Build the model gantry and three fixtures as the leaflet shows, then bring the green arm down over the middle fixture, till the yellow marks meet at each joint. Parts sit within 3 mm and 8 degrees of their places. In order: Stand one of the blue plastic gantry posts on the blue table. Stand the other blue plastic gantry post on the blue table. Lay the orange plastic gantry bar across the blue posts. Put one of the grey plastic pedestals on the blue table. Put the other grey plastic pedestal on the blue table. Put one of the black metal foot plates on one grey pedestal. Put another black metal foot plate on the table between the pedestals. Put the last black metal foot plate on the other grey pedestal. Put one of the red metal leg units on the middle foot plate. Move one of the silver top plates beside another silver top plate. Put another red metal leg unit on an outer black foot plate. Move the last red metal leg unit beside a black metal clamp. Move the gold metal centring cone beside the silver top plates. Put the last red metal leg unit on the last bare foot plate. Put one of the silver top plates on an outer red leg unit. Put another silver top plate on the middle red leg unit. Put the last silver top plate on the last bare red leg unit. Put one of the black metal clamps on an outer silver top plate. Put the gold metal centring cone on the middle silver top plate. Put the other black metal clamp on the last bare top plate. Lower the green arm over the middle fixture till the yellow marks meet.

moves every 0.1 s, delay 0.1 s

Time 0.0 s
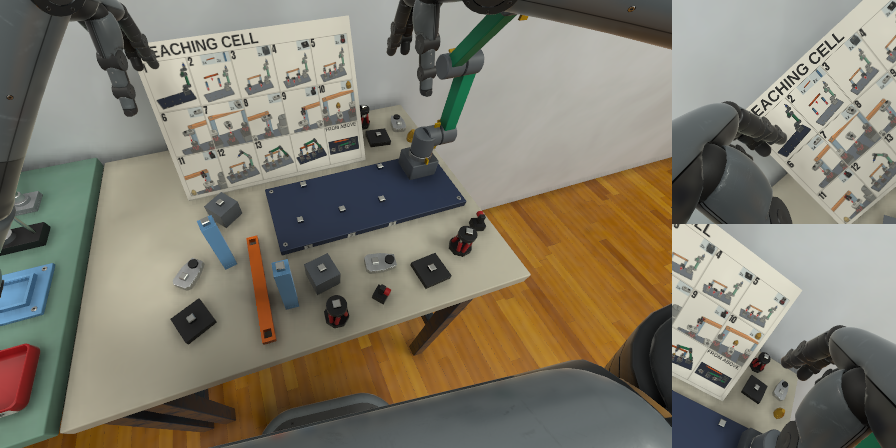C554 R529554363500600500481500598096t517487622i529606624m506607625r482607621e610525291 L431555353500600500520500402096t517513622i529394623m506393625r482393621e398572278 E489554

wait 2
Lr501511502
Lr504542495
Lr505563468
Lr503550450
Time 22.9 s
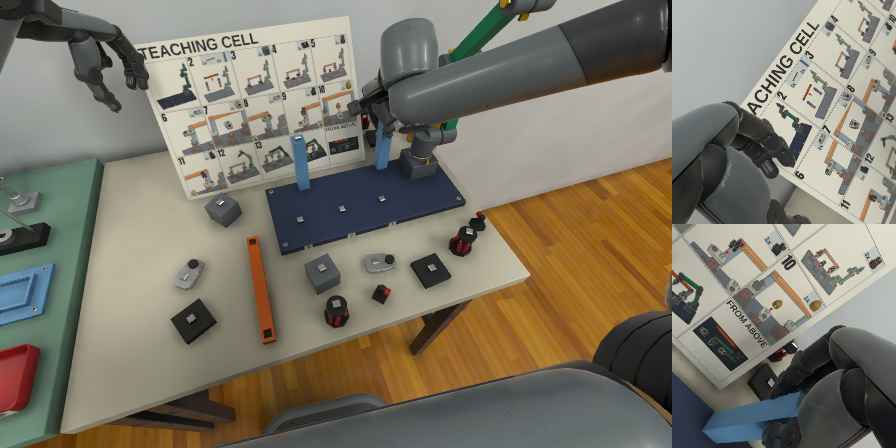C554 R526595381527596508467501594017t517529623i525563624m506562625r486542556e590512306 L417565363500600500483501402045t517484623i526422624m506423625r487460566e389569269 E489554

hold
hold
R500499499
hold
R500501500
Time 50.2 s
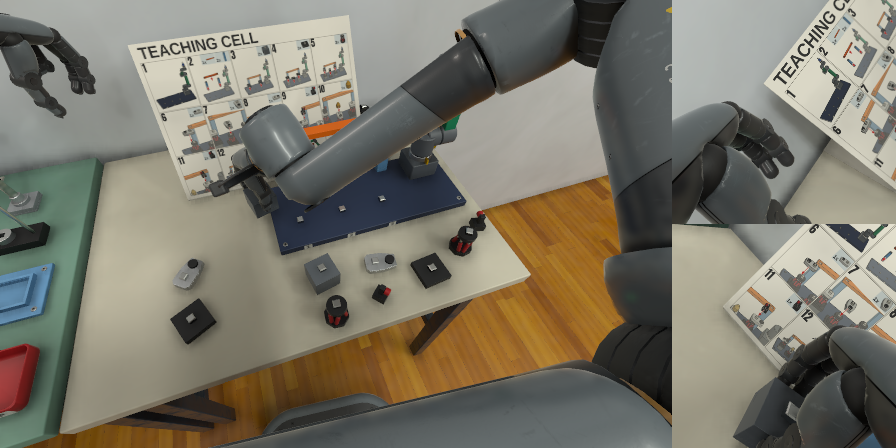C554 R466608347499600500448499585041t516517623i526575625m506575625r487542557e560517319 L397565359500600500491500400045t517484623i526422624m506423625r487460566e384568262 E489554

R541492495499514499500e528490489
R531494496499509499500e520491490
R521496497500505499500
R511497498500503499500
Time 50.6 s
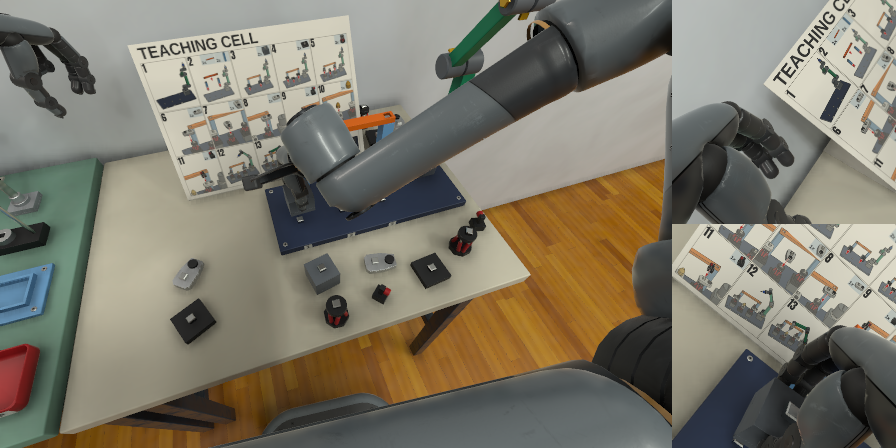C554 R484604345500600500466500594041t516517623i526575625m506575625r486543557e573514315 L397565359500600500491500400045t517484623i526422624m506423625r487460566e384568262 E489554

hold
hold
hold
R496505499499500500500
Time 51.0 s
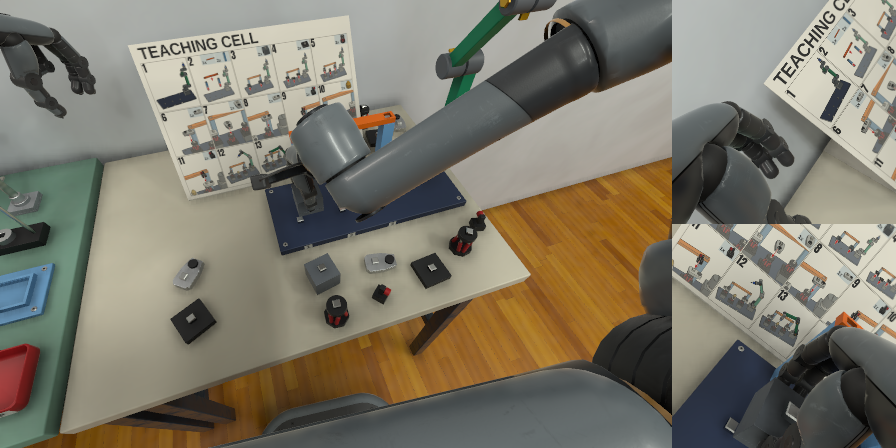C554 R487604344500600500469500595041t516517623i526575625m506575625r486543557e575513314 L397565359500600500491500400045t517484623i526422624m506423625r487460566e384568262 E489554

R492511498
R489514498499501499500
R490514498499501499500
R493513499
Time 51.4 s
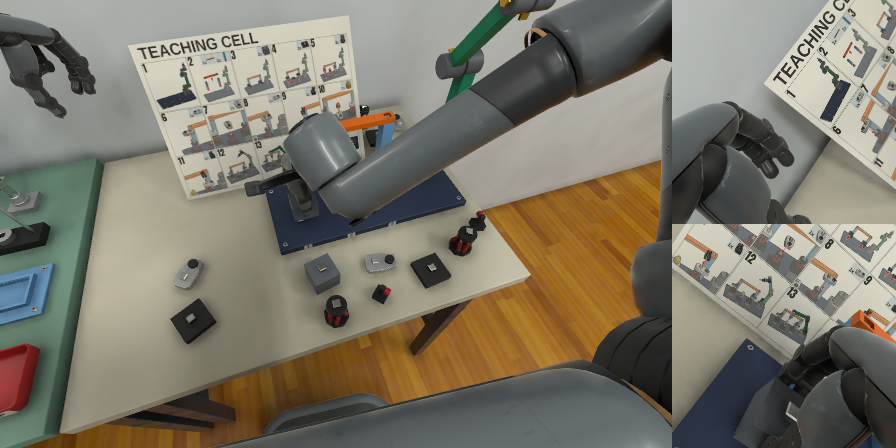C554 R484608343501600499469501595041t516517623i526575625m506575625r486543557e571515316 L397565359500600500491500400045t517484623i526422624m506423625r487460566e384568262 E489554

R497511499
R499509499
R500506499
R500505500
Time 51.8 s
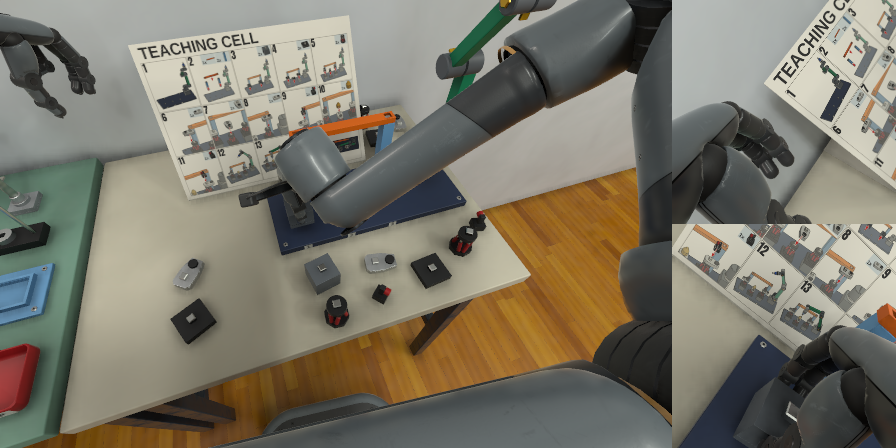C554 R482613343501600498470502595041t516517623i526575625m506575625r486543557e568519319 L397565359500600500491500400045t517484623i526422624m506423625r487460566e384568262 E489554

R500505500e498501501
R500506501e498501501
R500505501e499502501
Re500502501
